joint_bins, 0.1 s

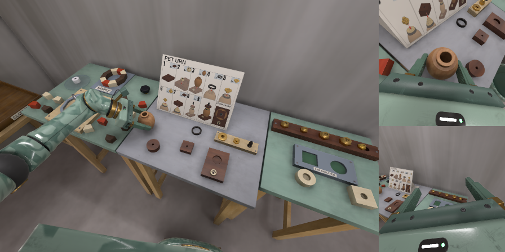R joints -10 10 95 140 -106 104 -77, 232 -465 348, 99 14 -7, 15 -96 23, 110. L joints 39 41 -36 71 -102 74 -96, 547 244 43, 24 -73 -64, -95 -31 0, 66. Torso joints 335. Base. Head 8 52. Camera 141 11 571, 60 9 -79, 14 -99 0

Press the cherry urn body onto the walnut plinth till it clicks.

128 128 128 128 128 128 128 255 127 128 128 129 128 128 129 131 128 128 128 128 128 128
